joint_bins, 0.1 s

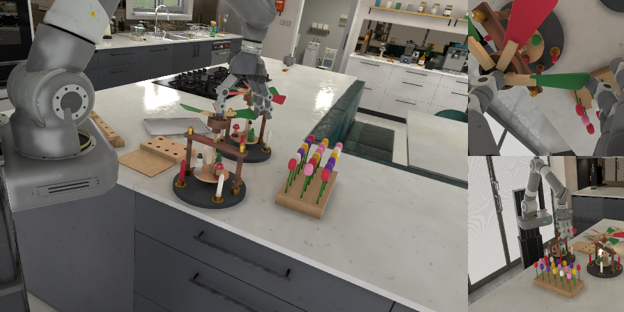R joints -21 23 -14 97 -18 77 -14, 579 82 261, -8 -4 -100, 100 -3 -7, 113, tips 0 -70 176, 30 94 176, 0 66 179, -30 94 176. Torso joints 880. Base. Camera -23 -698 569, 56 71 -43, 82 -56 14

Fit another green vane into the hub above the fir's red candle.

128 128 128 128 128 128 128 164 128 122 128 128 128 128 128 139 129 128 128 128 128 128 128 128
